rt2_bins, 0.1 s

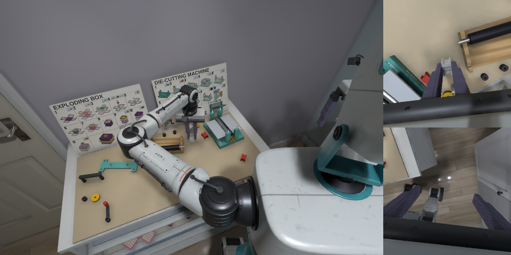R 380 -221 256, 0 0 -100, 2 -100 0, 128. L 494 333 53, 0 0 -100, 5 100 0, 21. Base. Camera -136 272 784, 68 6 -73, 3 -100 -6

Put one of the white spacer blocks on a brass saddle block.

0 128 128 128 128 128 128 0 128 125 134 127 128 114 254 128 128 128
